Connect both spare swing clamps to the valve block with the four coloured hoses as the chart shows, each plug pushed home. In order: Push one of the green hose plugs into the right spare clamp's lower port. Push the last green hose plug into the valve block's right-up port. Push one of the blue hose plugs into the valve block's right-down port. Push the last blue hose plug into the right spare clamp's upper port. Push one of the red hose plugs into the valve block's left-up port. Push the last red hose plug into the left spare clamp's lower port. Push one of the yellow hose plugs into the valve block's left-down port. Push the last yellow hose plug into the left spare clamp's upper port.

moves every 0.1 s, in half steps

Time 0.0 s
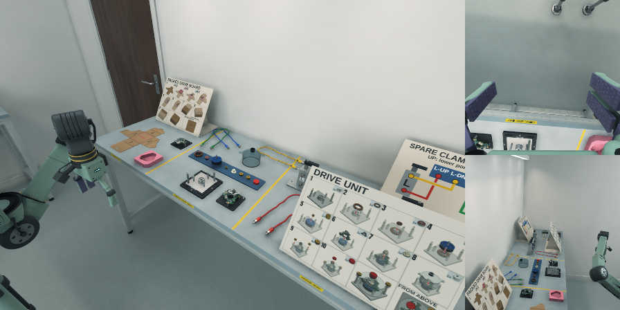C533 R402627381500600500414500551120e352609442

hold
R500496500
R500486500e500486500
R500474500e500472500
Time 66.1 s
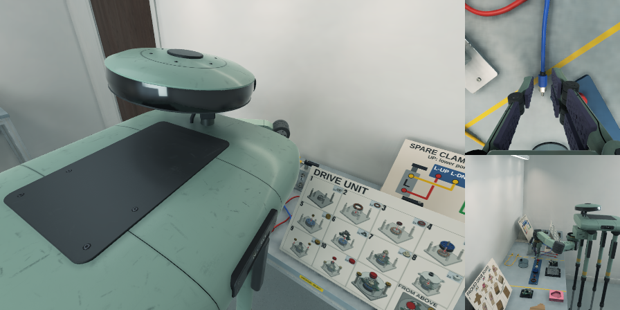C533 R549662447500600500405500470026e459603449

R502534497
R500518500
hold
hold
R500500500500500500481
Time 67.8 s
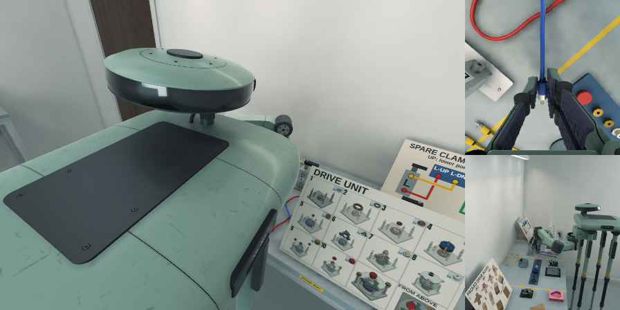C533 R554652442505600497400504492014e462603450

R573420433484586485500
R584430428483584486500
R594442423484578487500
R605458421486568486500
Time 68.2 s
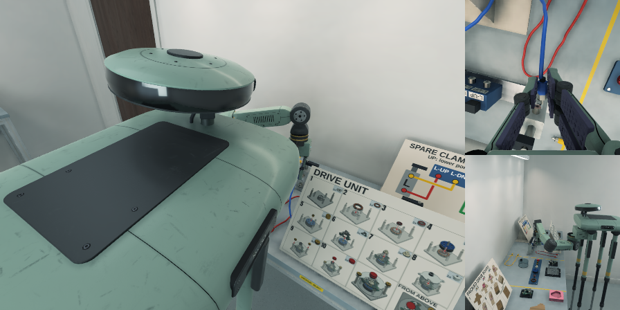C533 R571638428509598482413516546014e481605457

R611470420487558487500
R614482422487548487500e632504503
R614488422489538488500
R610496424492528490500
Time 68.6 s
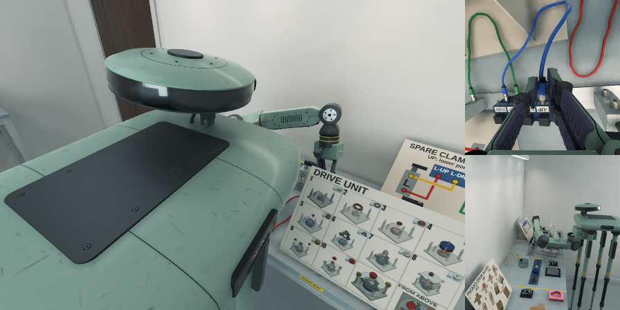C533 R594633413508595471436527572014e508605459

R610502424494522491500
R606508426496510492500
R604514427
R598518428499494497500
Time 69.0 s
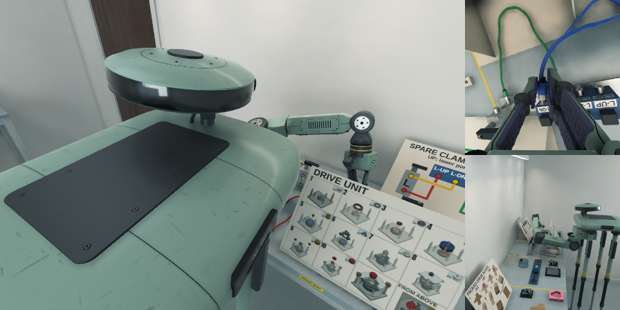C533 R616634398509594467444532577014e532605453

R598524428501488498500
R591528431505480496500
R585530434506474494500
R575530442509470494500
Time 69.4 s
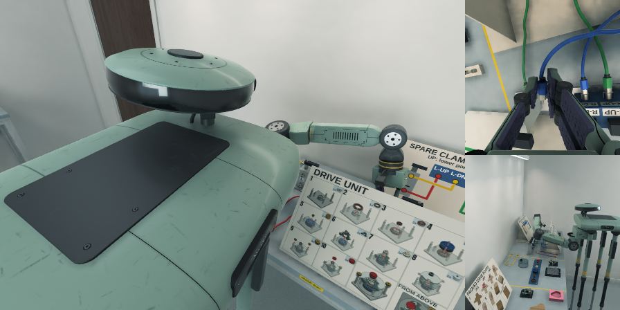C533 R635639384513595471436531571014e549604443

R567532446510466492500
R558532452510466492500
R545528460510472492500
R527516477506482494500
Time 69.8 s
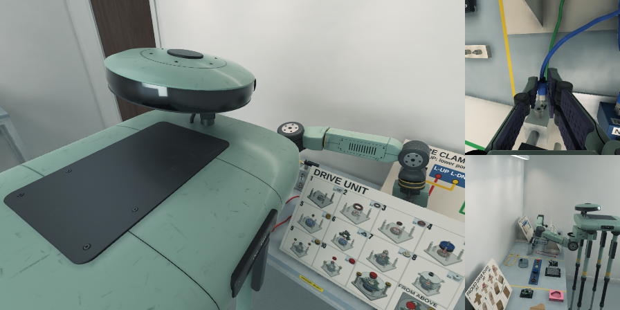C533 R647645374522596481424529558014e558601435

hold
hold
hold
R509504511
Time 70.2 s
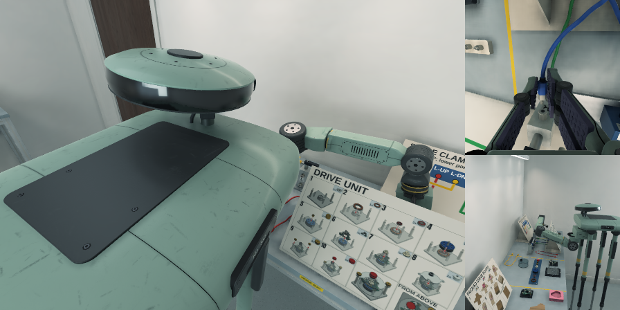C533 R648646373524595482423530556014e559600434

R516508520
R514508522
R508504513500498500500
R506500509
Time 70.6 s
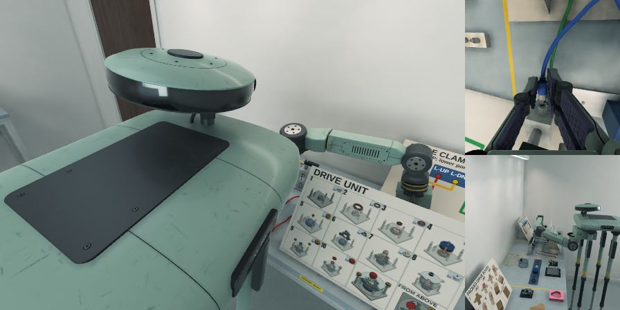C533 R650647377524596482422530556014e559601434

R508500510
R508500513
R510500514
R510500514
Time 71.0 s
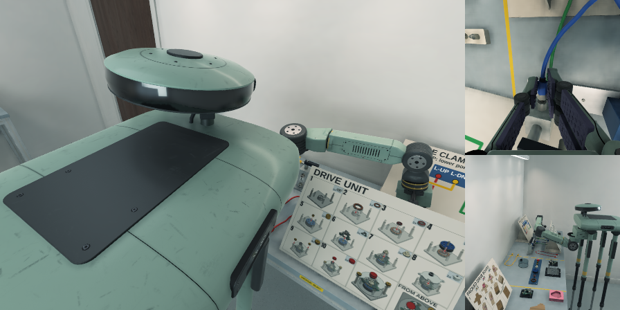C533 R651647378523596482422529555014e560602434

R512500515
R512500515
hold
R506500506
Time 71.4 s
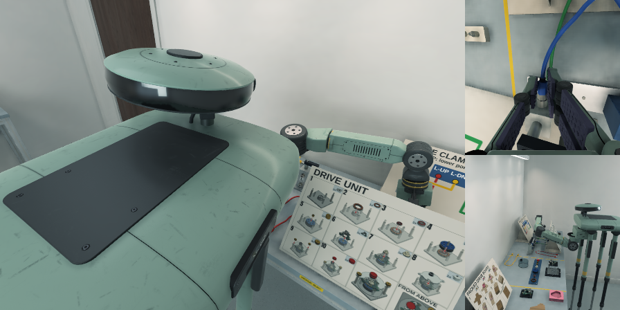C533 R652647379523596482422529555014e560602434

R502500504
R502500501
R498500499
hold
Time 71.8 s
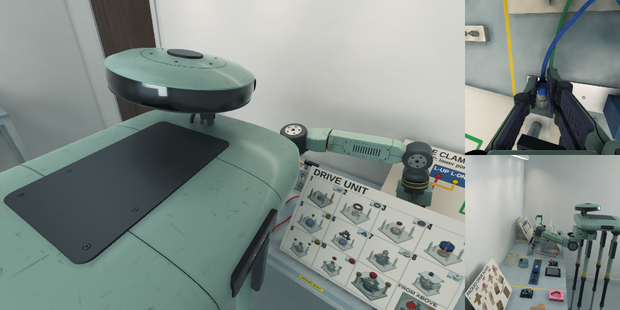C533 R652647379524596482422530555014e560602434

hold
R498500499502500501516
hold
R500500500500500500500
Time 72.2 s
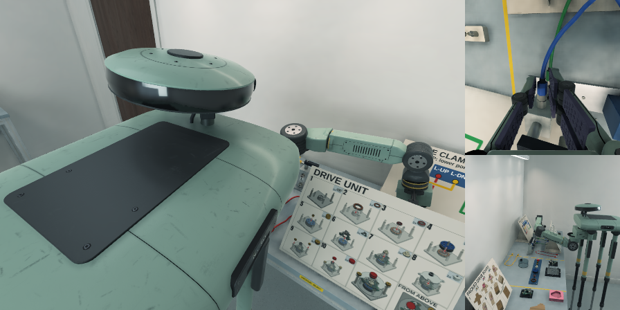C533 R652647379524596483422529555022e560602434

hold
R498496499
R488476499
R475454505502494501500
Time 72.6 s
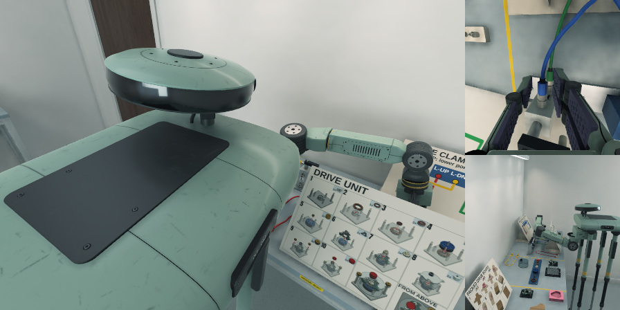C533 R651646379524596483422529555030e559601434

R451436527501472506500e458446516
R427436548501450510500e442452529
R406448570501434513500e429468542
R390466579502426516500e426494550
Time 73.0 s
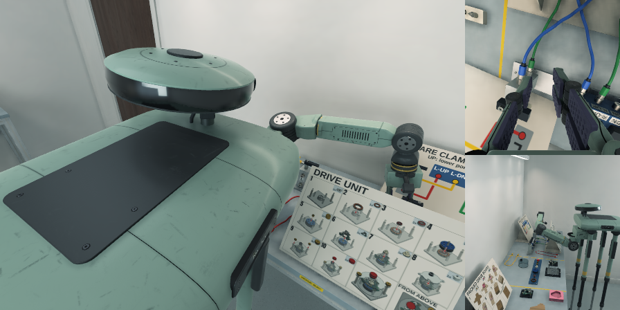C533 R637633387523597491408525530030e548592440

R385488580503422517500e419492547
R380506576502420518500e410486541
R377522570500418519500
R377530567498418518500
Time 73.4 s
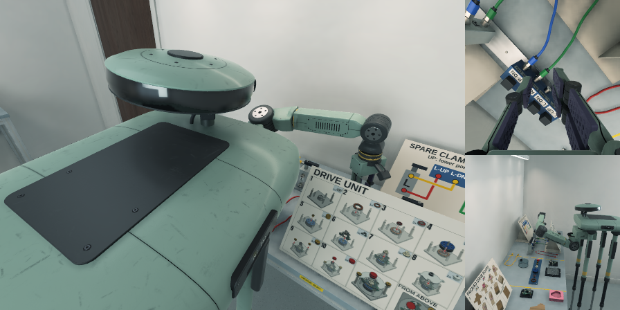C533 R613633402514599502404514475030e529590449

R381534560495418518500
R387534555492418516500
R404526547491424513500e419522525
R430516537493440510500e442532522
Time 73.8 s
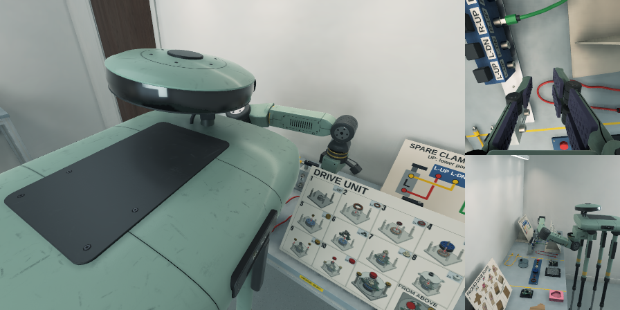C533 R590640413503600502431504428030e509590453

R463508523496464507500
hold
hold
hold
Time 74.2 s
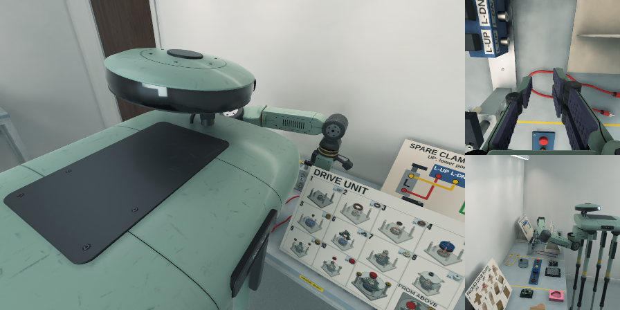C533 R586640416501600500443500418030e505592455

hold
B499504500
B498510500
R497500501 B497518500
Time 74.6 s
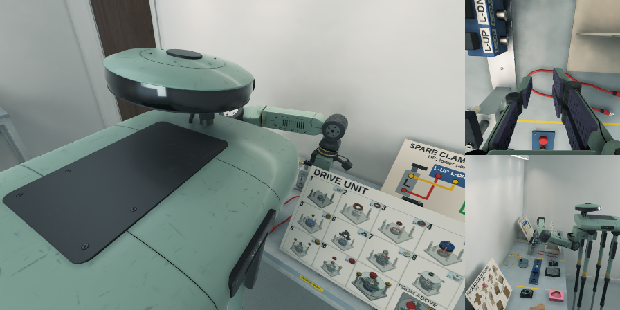C533 R584641416500600500443500418030e503592455

B496524500
B495530500
B494535499
B493539499
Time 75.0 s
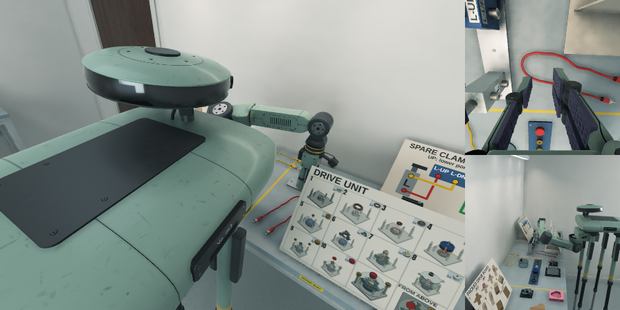C533 R573641420500600500443500418030e492592459

B493541500
B493542500
B493542500
B493540499
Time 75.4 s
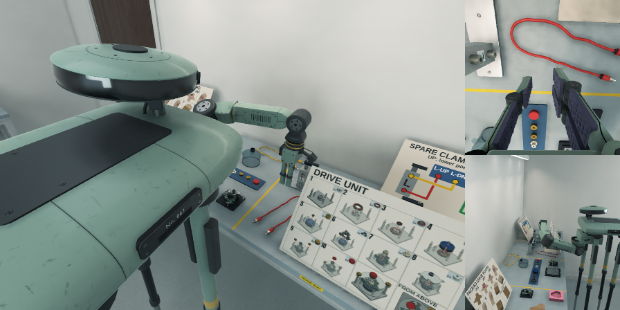C533 R557641427500600500443500418030e476592466

B493538500
B494534499
B495528500
B496523500
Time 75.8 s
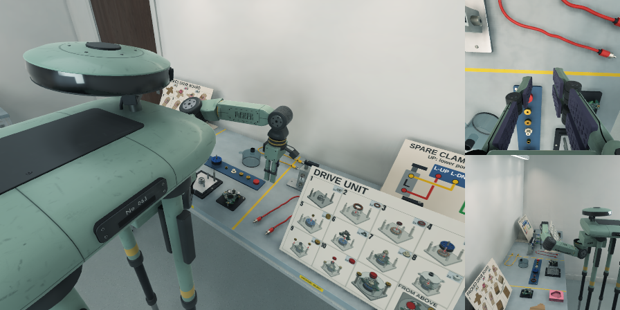C533 R543641431501600500443500418030e462592470

B497516500
B498509500
hold
hold
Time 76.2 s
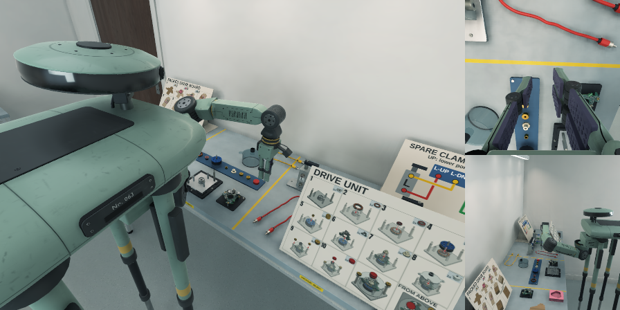C533 R539641433501600500443500418030e458592472

hold
hold
hold
R495504482500480500500
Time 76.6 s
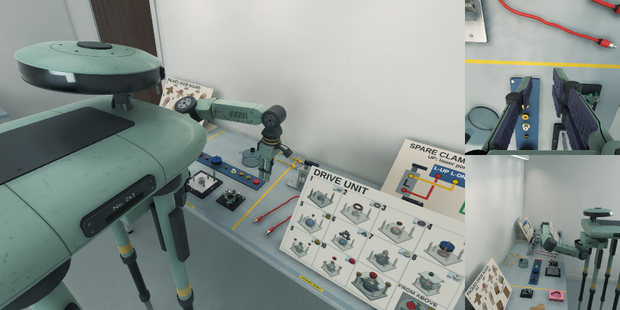C533 R539641433500600500444500417030e458592472

R488510461500460500500e502484494
R480516439500438500500e514496497
R478520425500422500500e526508500
R476524417500412500500e531502497
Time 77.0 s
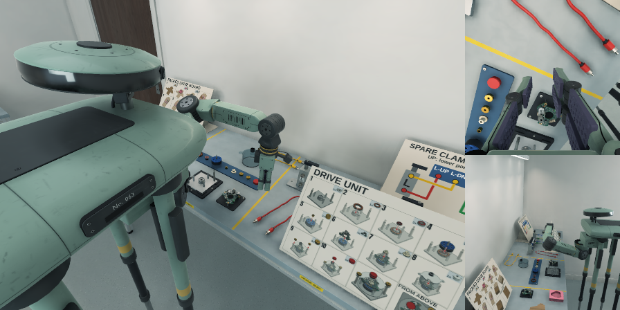C533 R535644420500600501487501401030e461591471

R475524414499408502500e538504497
R474522416497408501500e547516498
R475522419498412499500e547508495
R479520433500428500500e545510494
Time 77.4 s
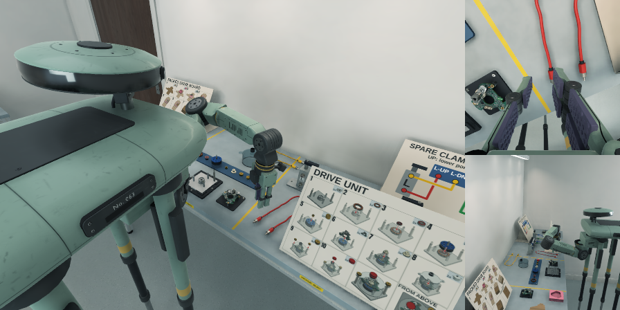C533 R530649403500600501548501412030e469592470

R485514450499446502500e536504493
R493508471497468501500e519504496
Re506500499
hold
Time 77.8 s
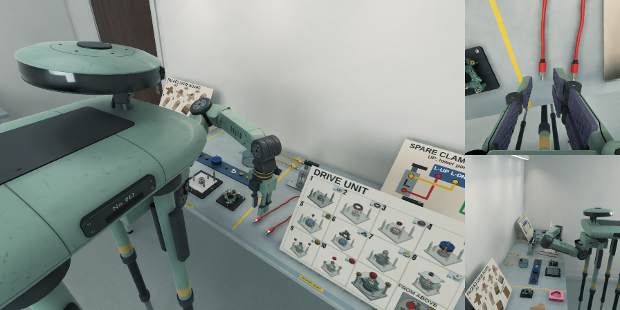C533 R529650397500600500564500423030e474592469

hold
hold
hold
R503516502
R508534506500502500500
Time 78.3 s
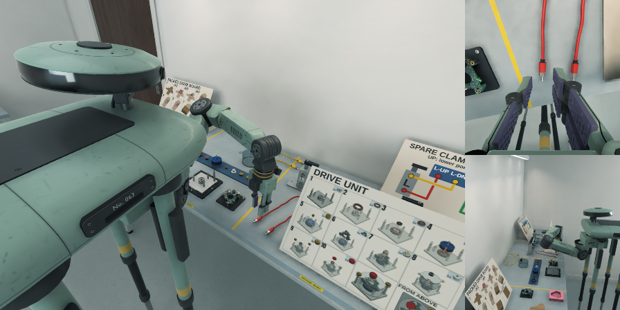C533 R529651398500600500563500423030e474593470

R512552508500506500500
R513558509500506500500
R507552507500504500500
R504542505
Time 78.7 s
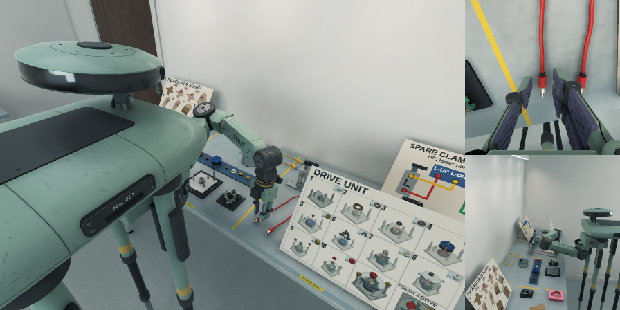C533 R531662399499600500561500421030e476598471

R502526501
R500512500
hold
hold
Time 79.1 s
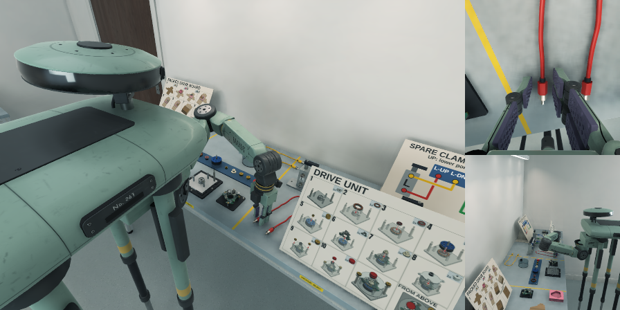C533 R531666400500600500561500421030e477599471

hold
R500500500500502500477
hold
R500500500500500500500
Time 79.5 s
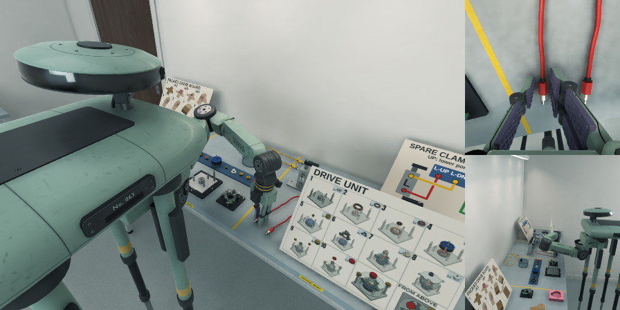C533 R531666400500600500560500420019e476599471

hold
hold
hold
hold
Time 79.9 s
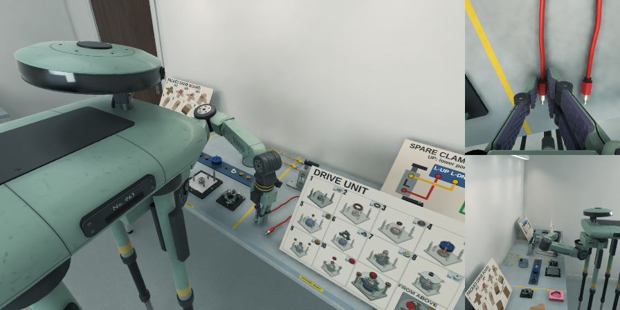C533 R531666400500600500560500420014e476599471

hold
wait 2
R502478504502506501500
R504458508503516502500
R507448514506530502500
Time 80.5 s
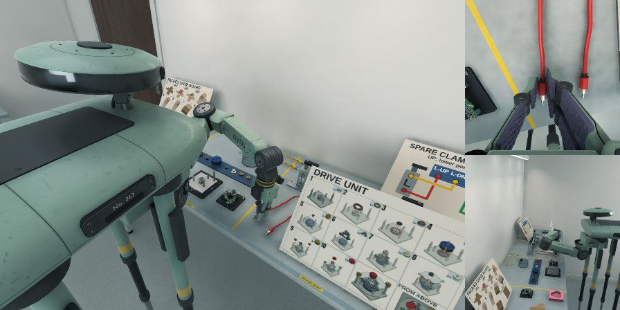C533 R532660401499600501554502416014e476597471

R510452521508540503500e505494496
R512454525509544504500e508496496
R514452526512546503500
R515440529513550502500
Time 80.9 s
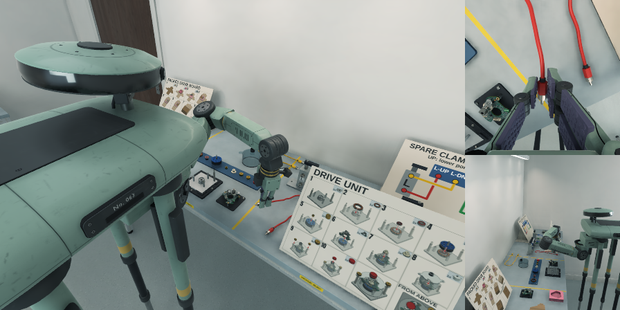C533 R534650406499600509525509404014e477596470

R516426530513556502500
R519410537516568501500
R522406539518578498500
R524404540519586496500e478466493
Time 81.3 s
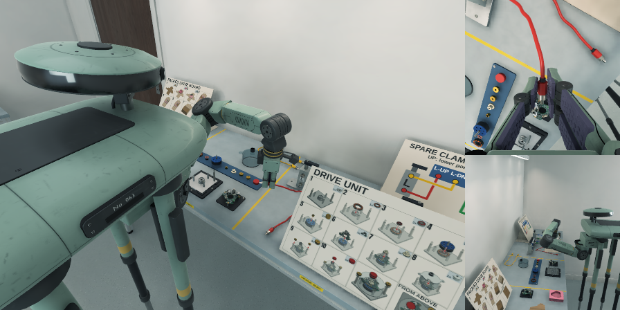C533 R538632413507598518476519405014e477592468

R523402537521590494500e474470495
R521398533522590493500e463464495
R520398528520588492500e466476497
R517392521523588491500e468478498
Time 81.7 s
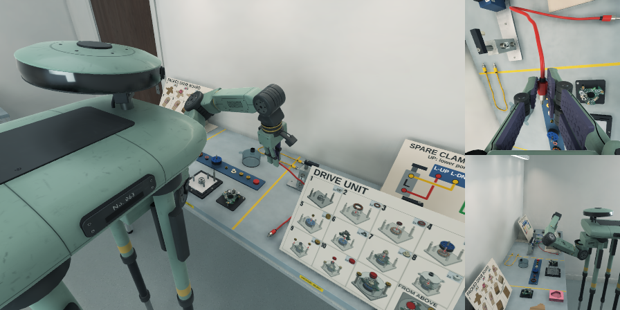C533 R542610420525594522426533441014e470585467

R511392512521584490500e470480495
R509388501524580489500e483480493
R506384492524576489500
R504382483523572487500e503480488
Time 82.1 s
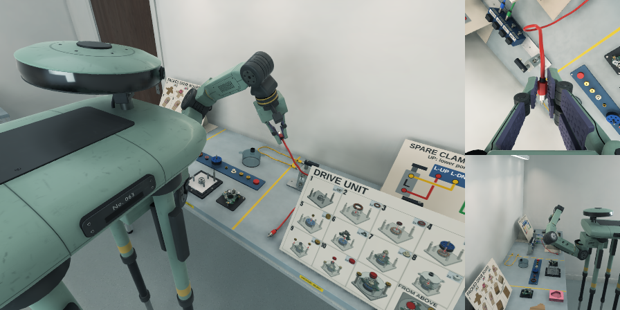C533 R544587420543588518411545495014e467582466

R499382476523568484500e489468483
R495378468523566479500e495468482
R495376461523562477500
R492374454522560474500
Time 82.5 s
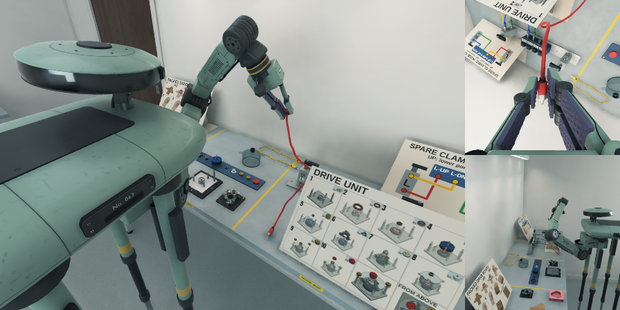C533 R543562413561579508426553542014e467576462

R490374450519554472500
R487374451518548469500
R489376459517546468500e521476476
R493400488516534472500e514488486
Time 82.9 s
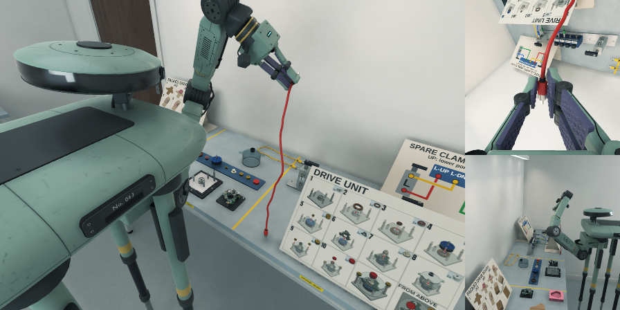C533 R540536404576565494457557569014e471570457

R500424519517524475500
R503442535517514478500
R502446540516514479500
R505448544516512479500
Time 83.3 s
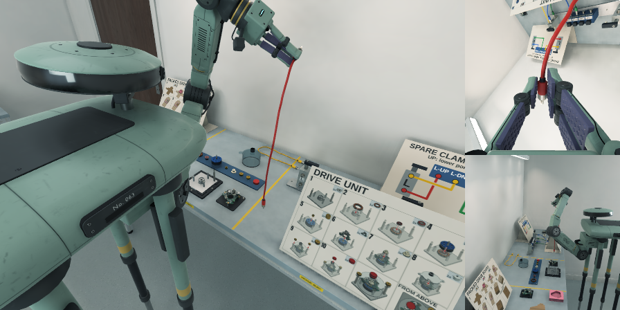C533 R540524411584554492473553580014e471569457

R506456552516510479500
R507482565518504481500
R510510576520496484500e487544534
R510538579520490487500e485556541
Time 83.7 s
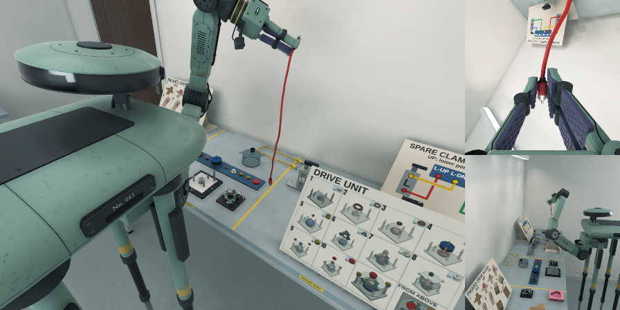C533 R542522425590544498481545587014e468574461

R511550574520488492500
R511542570518488495500
R510526569517490497500
R508522560514490497500
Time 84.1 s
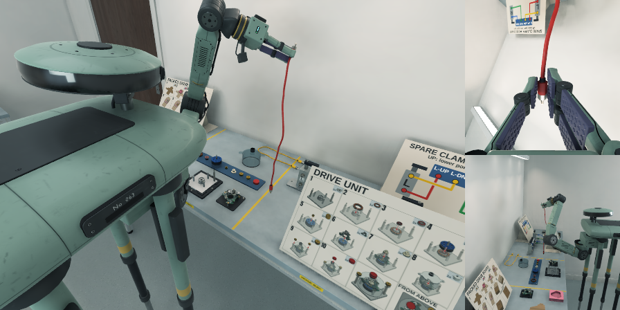C533 R544530439591540510475534591014e464584468

R507524550511490498500
R505518529
R502508511503498499500
hold
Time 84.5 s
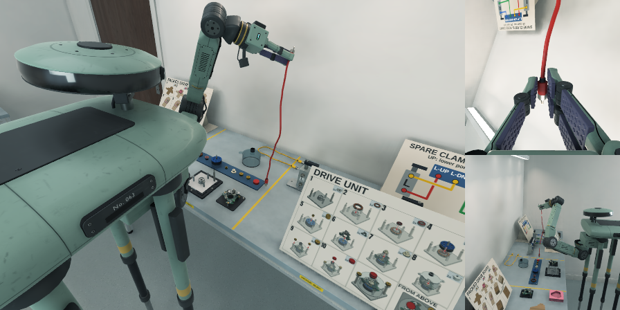C533 R545533445591538515473531591014e461588470

R498500499
Re507502500
R501508503
R503528507504496501500
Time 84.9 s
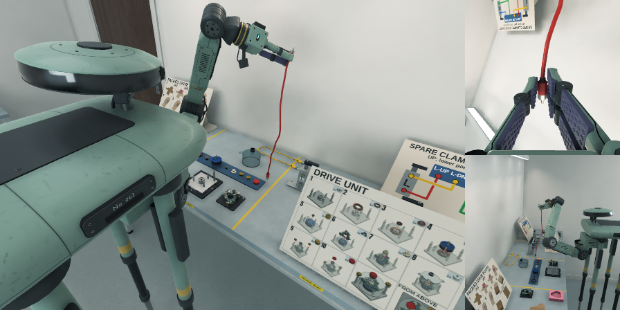C533 R545534445591538515472531591014e462589470

R505546503505496503500
R508560484502502511500
R515574462497506522500e499502502
R521592447495508533500e496488495
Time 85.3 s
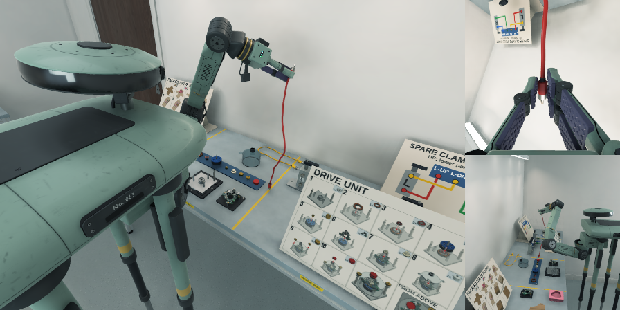C533 R547547441587547515470527592014e461593472

R522604438495510540500
R523614433494510542500
R527614434492510541500
R529616438492508541500
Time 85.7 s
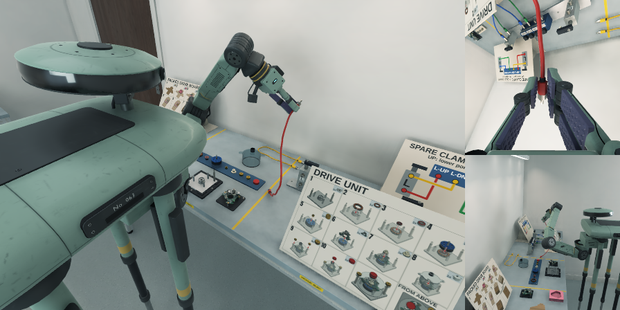C533 R552570427571570507469523592014e465591471

R534614446492508541500e533490490
R538616453490506541500e533492490
R542612465489504538500e547504490
R548612474487502537500
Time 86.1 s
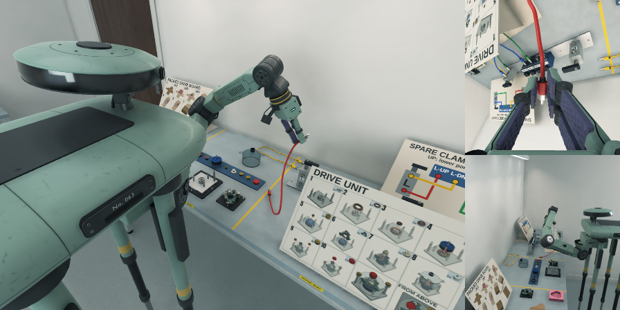C533 R561594419549587499466520592014e473591469

R554608483487500534500
R557604490486498532500
R558604495487498530500
R560602499487498530500
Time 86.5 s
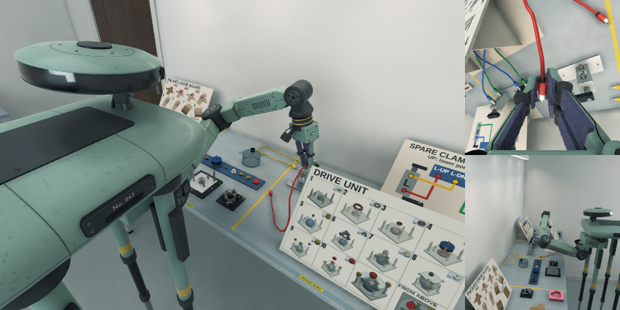C533 R572616417527596490461521590014e486597467

R560598499487498527500
R560598499487496527500
R558594495492488523500
R555592489498478521500
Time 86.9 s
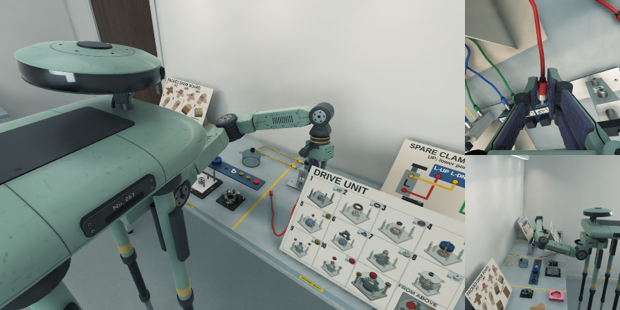C533 R584636416509598482452520585014e500606463

R553586482507466514500
R548578479514456512500
R543568475519450510500
R538560475519450510500
